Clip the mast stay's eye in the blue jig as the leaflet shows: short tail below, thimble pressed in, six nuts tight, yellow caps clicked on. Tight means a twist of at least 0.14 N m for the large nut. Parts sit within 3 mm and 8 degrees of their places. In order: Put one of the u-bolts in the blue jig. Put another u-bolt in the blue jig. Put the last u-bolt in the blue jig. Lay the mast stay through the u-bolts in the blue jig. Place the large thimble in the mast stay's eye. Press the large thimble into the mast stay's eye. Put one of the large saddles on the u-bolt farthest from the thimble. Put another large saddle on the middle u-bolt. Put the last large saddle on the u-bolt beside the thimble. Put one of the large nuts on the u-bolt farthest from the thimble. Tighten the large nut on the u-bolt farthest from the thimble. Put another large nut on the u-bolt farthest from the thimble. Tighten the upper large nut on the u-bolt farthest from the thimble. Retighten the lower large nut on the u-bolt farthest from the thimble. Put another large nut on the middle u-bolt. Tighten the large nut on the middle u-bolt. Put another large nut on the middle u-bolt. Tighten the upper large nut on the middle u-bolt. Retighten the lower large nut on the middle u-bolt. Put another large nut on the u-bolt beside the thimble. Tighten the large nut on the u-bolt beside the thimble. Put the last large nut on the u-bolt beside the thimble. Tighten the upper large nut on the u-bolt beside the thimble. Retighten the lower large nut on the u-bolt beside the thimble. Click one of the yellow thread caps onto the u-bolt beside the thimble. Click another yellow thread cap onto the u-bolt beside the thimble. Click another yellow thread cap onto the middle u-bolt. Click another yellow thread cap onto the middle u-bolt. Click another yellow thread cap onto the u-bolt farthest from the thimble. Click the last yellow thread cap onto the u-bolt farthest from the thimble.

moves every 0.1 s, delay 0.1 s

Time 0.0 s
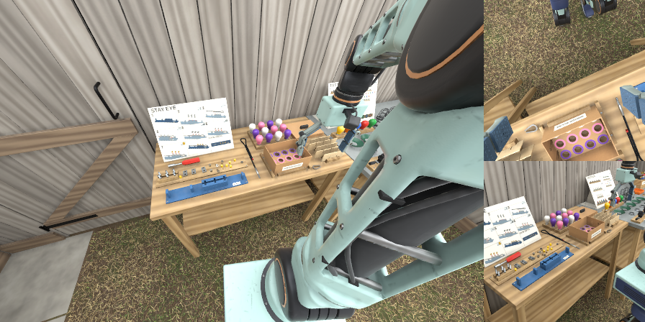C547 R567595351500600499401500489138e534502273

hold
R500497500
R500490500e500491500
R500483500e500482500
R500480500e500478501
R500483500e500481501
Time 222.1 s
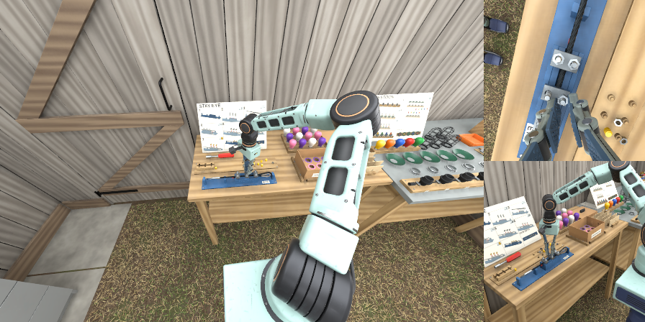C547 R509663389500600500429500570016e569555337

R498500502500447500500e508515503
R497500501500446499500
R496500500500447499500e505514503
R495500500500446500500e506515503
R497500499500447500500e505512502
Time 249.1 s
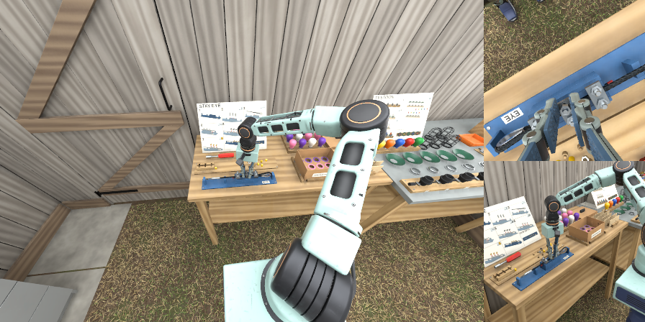C547 R508662381500600500400500497018e576559335

R504501501500447500500e508512500
R504501502500447499500e508514501
R503501502500446499500e507513501
R502501502500450500500
R501500501500470500500
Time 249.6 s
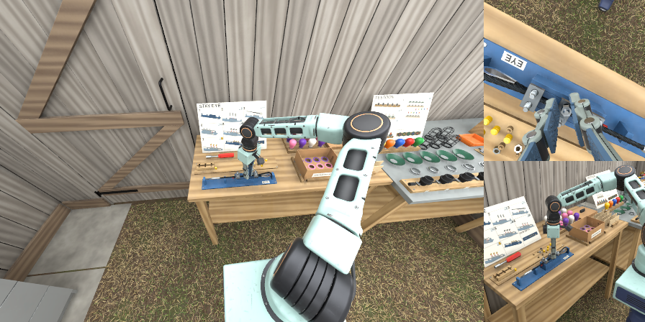C547 R509663382500600500448500415018e580566335

R501500501500493500491
R499500499500521500500e497498501
R497500498500543500500
R497500498500552500500e494489500
R496500498500552500500
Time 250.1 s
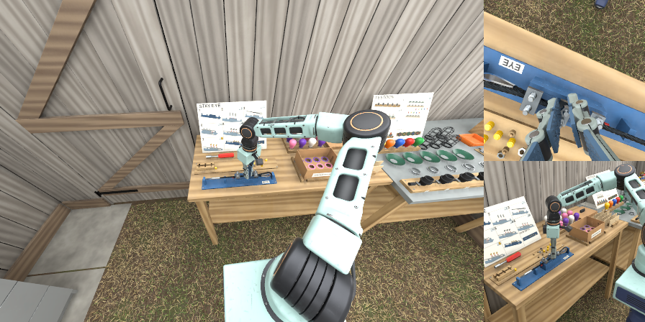C547 R509663381500600500422500437012e579564336

R496500499500553500500e493489500
R496500500500554501500e493491500
R496500501500554501500e493489499
R496500501500555501500e490488500
R496500502500554501500e489487500
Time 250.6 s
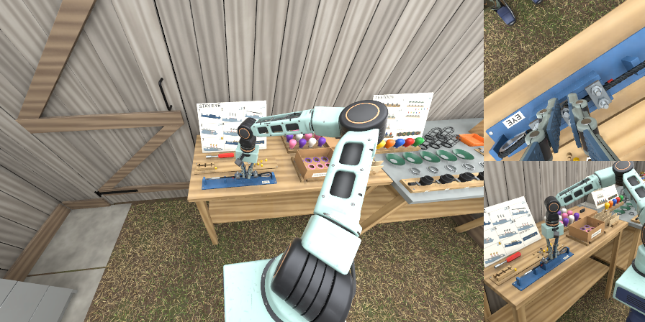C547 R507663381500600500405500532012e574558336

R496500502500550501500e490488500
R497500502501531500500e494493500
R499500501501511500500
hold
hold
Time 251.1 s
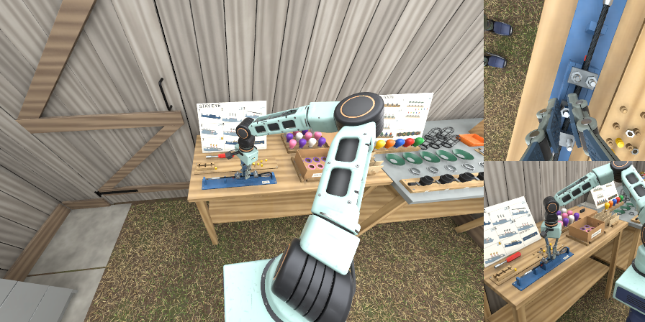C547 R506663382500600500439500579012e570554336

R501499499500477500510
R502499498500455500506e510510499
R503500498500447500500
R504501498500446500500e512514500
R504500500500447500500e512514500
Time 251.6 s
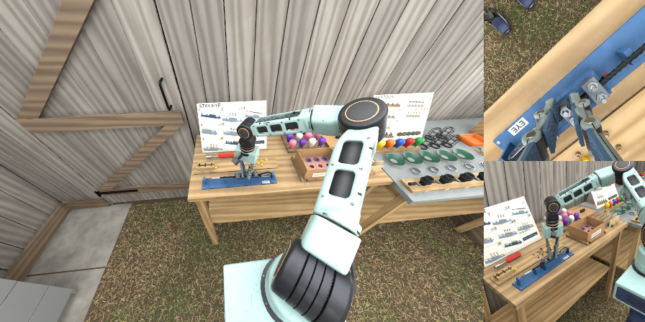C547 R507663381500600500402500518018e574558336

R505500500500446500500e510514500
R504500501500446499500e508513500
R503501502500447499500e507512500
R502500502500448500500
R503500503500450500500e506510500
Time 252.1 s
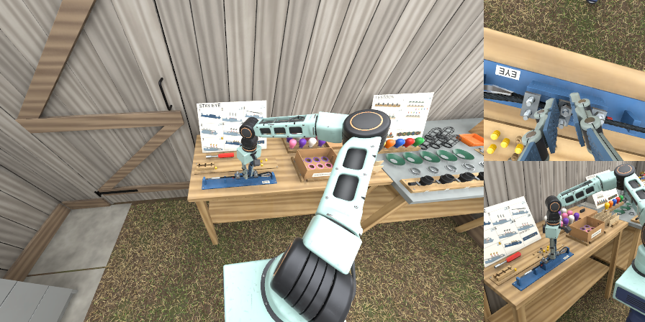C547 R509662382500600500432500426018e579564335

R502500502500468499500
R500501500500493500491
R499500499500521500500e499496499
R498500498500543500500
R497500498500552500500e494488500
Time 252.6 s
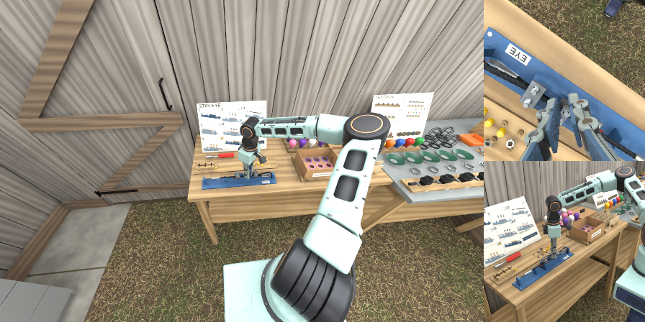C547 R509662382500600500437500423014e579566336

R496500498500554500500e494490500
R496500499500554500495e493489500
R496500500500553500500e492488500
R496500500500553501500e492488500
R496500501500554501500e491488500
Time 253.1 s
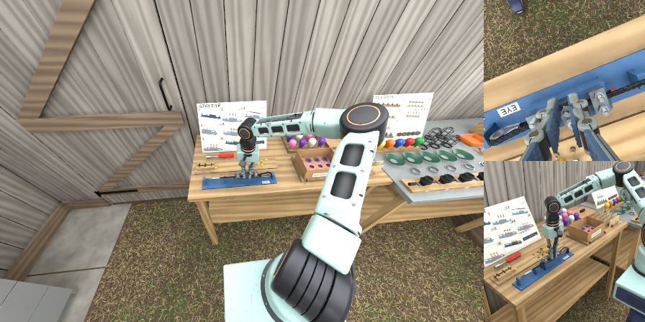C547 R507663381501600500401501512013e575560336

R496500502500554501500e490488500
R497500502500549501500e490489500
R498500502500531500500
R499500501500507500510
R501500499501479500504e506506499
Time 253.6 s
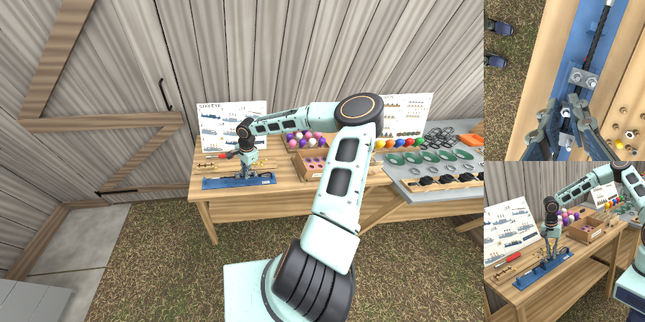C547 R506663382500600499437501578014e570554336

R502500498501457500500
R504500498500448500500e513513499
R504500499500446500500e512514500
R504500499500446500500e510513500
R504500500500447499500e508512500
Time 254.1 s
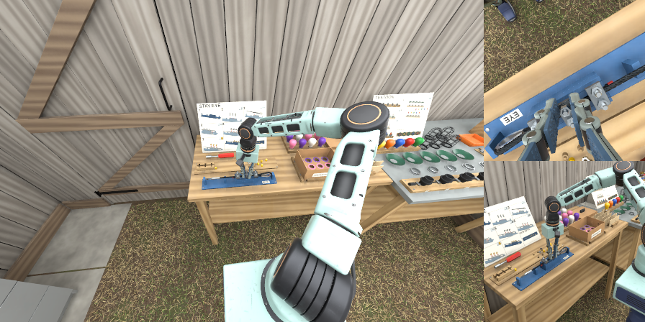C547 R507663381500600500400500497018e576560335

R503500501500446499500e508512500
R504500502500446499500
R503500502500446500500e507511500
R502500503500451500500e506513501
R502500502500470499500
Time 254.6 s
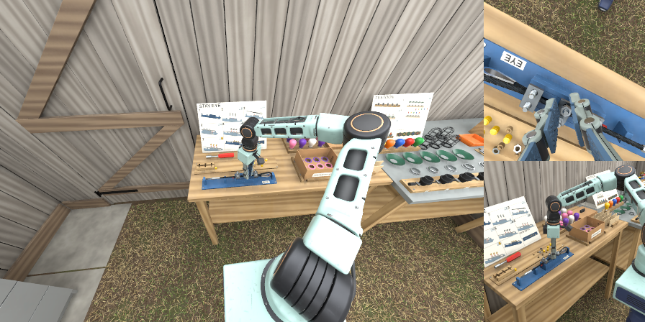C547 R509663382500600500447500415018e580566336

R501501500500492499491
R499501499500521500500e498496500
R498500498500543500500
R497500498500553500500e495489499
R496500498500554500494
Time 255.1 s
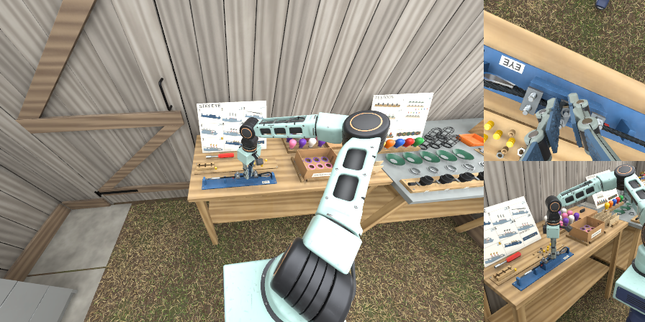C547 R509663381500600500416500445014e578563336

R496500499500553501500e493489500
R496500500500554501500e493490500
R496500501500553501500e492490500
R496500502500553500500e491489500
R496500502500553500500e490488500
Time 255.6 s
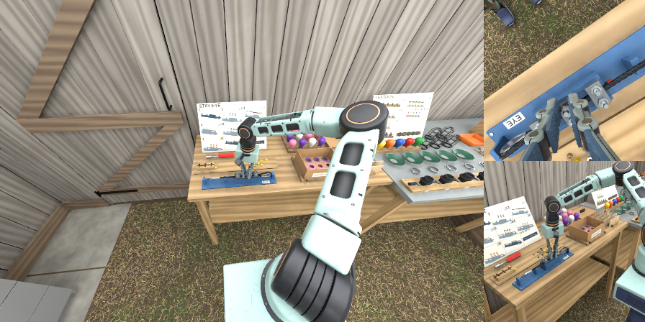C547 R507663381500600500405500533014e574558336

R497500503501549501500e490488500
R498500502501530501500
R499500501500511500500
R499500501500502500500
hold
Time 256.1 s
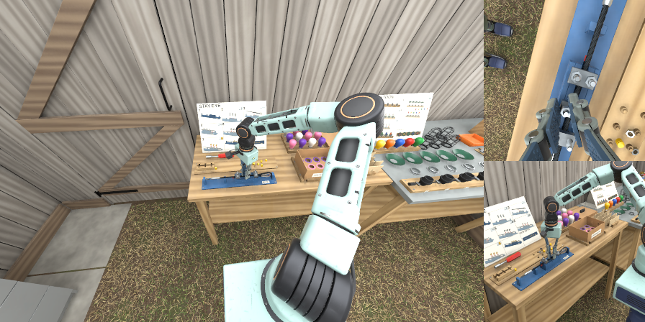C547 R506663382500600499439501579014e570554336

R500500500501496500510
R501500499501477500504e507506499
R502500498500457500500
R504500498499448500500e512514500
R504500499500447500500e512514500
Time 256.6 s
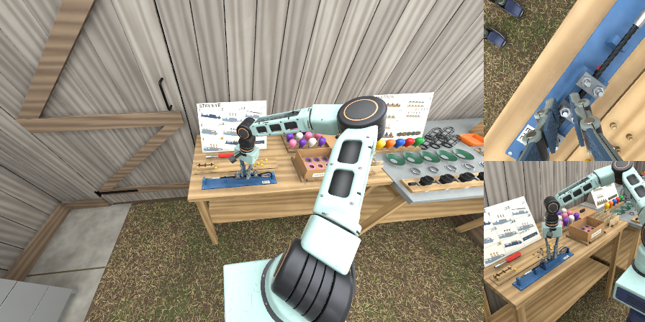C547 R506663381500600500411500546018e572556336

R504501499500447500500e511513499
R504501500500447499500e509512500
R504500501500446499500e508512500
R504500502500447500500e507511500
R503500502500447500500e506511500
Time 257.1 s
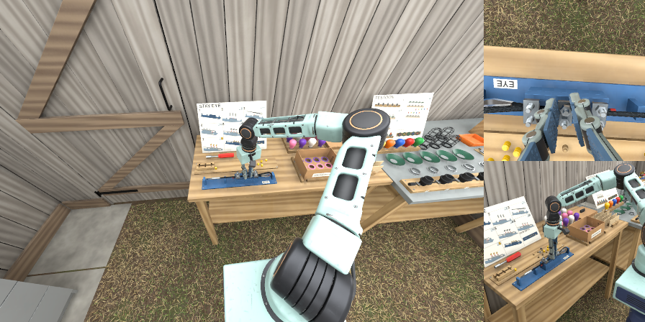C547 R509663381500600500420500440018e579564336

R502500502500451499500
R501500501500468499500e502507501
R500500501500493500491
R499500499500521500500
R498500498500543500500e497491499
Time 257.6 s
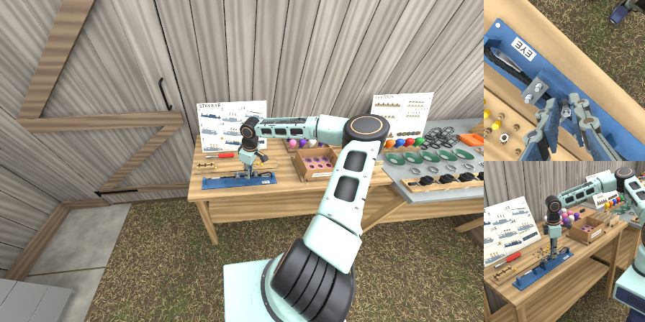C547 R509663382500600500450500413015e580567336

R497500498500552500500
R496500498500554501500e494490500
R496500499500553501494e494488499
R496500500500553501500e492489500
R496500501500553500500e491489501
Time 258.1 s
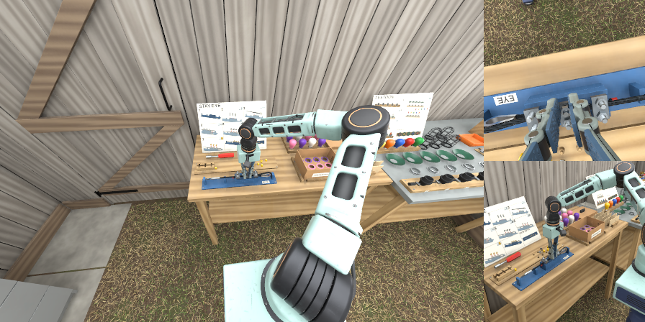C547 R507663381500600500400500503014e576560336

R496500501500553500500e490489501
R496500502500553501500e490488500
R497500503500549501500e491489499
R498500502501530500500
R499500501501507500510
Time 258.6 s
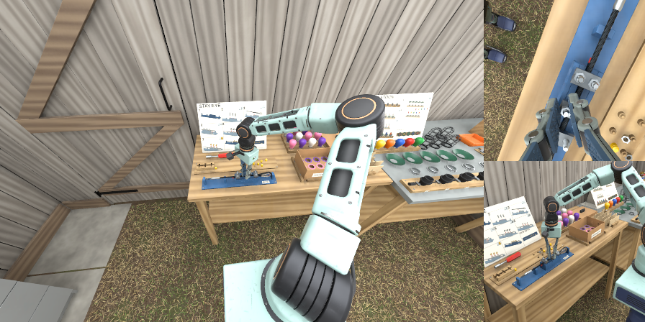C547 R506663382501600500437501578014e570554336

R501500499500479500504e507506500
R503500498500457500500
R504500498500448500500e512513499
R503500498500447500500e512514499
R504500499500447500500
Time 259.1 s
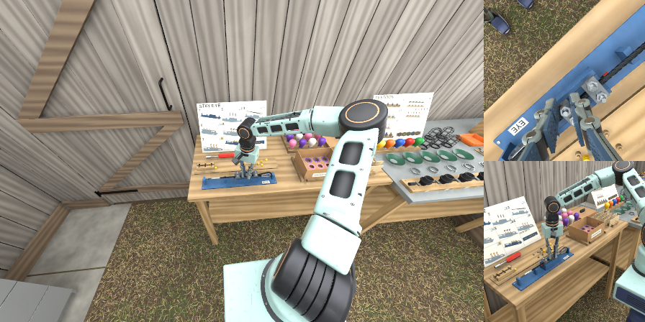C547 R507662381500600500404500527018e574557336

R504500501500447500500e509512500
R504500501500447499500e508514501
R504501502500447499500e507511500
R503500502500447500500e506511500
R502500502500450500500
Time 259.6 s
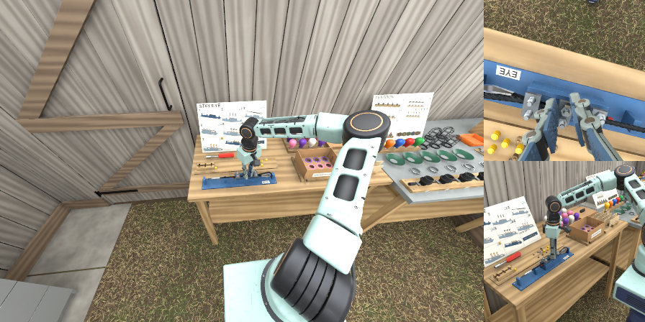C547 R509663382500600500426500433018e579564336

R501500502500468500500
R500500501501493499491e502503500
R499500499501521500500
R498500498500543500500
R497500498499552500500e494489500
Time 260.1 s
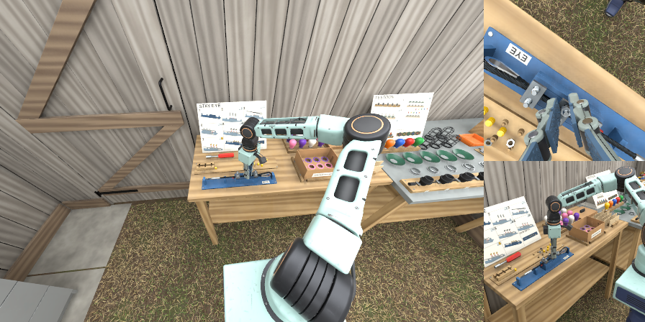C547 R509663382500600500429500429014e579565336

R496500498500554500494
R496500499500554501500e493490500
R496500500500553501500e494492500
R496500501500553501500e493490500
R496500501500553501500e491488500
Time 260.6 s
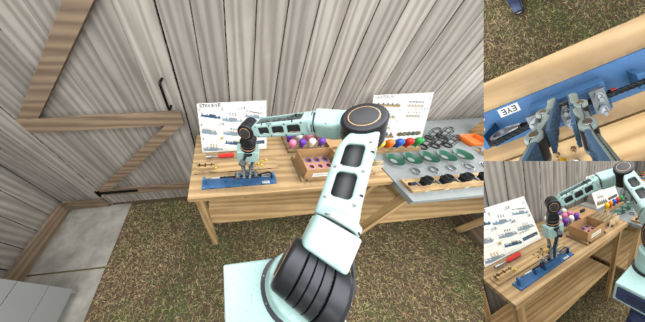C547 R507663381500600500403500522014e575559336

R496500502500554501500e490488500
R496500502500550501500e491489500
R497500502500531501500e494493500
R499500501501510500500
hold
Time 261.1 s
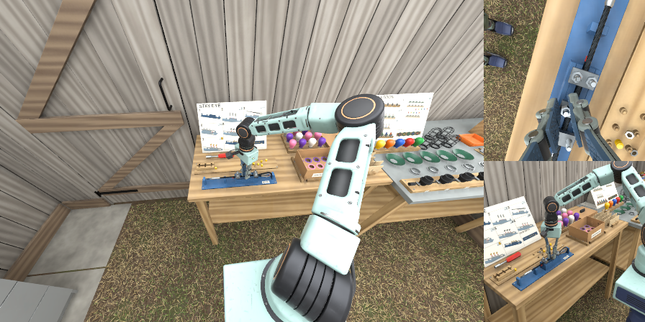C547 R506663382500600499438501579014e571555336

hold
R501500500500477501510e507507500
R502500498500455500504e511512500
R504500498500446500500
R504500498500445500500e511513499
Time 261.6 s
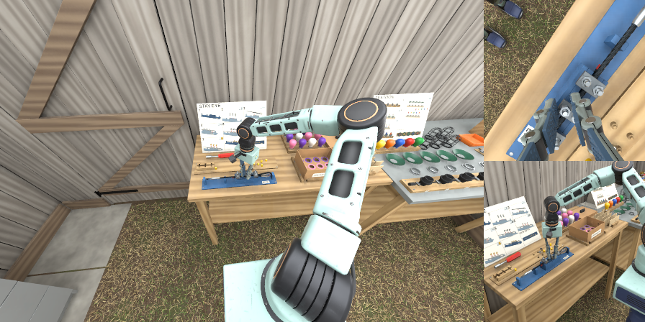C547 R507663381500600500407500537018e574558336

R504500499500447500500e510514500
R504501500500447499500e509513500
R504500501500447499500e508512500
R503500502500446500500e507512500
R503500503500447500500
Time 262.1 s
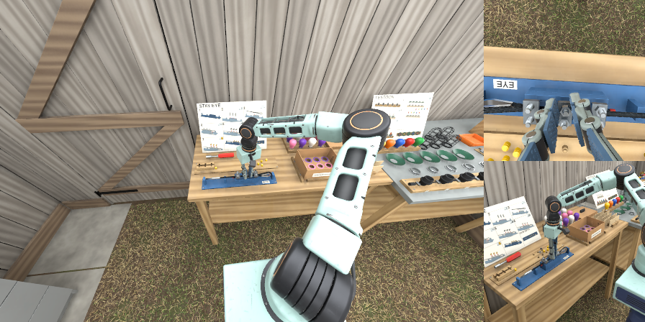C547 R509662381500600500420500440018e579565336

R502500502500451499500e505511501
R501500501501469499500
R501501501500493500491
R499500499500521500500
R498500498500543500500e496490499
